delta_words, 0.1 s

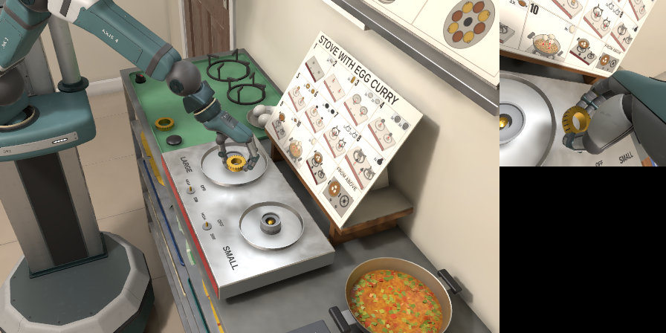R -29 736 924, 0 100 0, 94 0 -34, 40, tips 15 19 124, 21 74 125, 4 74 126. Base. Camera 887, 0 63 77, 100 0 0

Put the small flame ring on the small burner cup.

R right 30 up 1 near 52 cw 3 close 15t501512498i499492499m500494499 B500500500
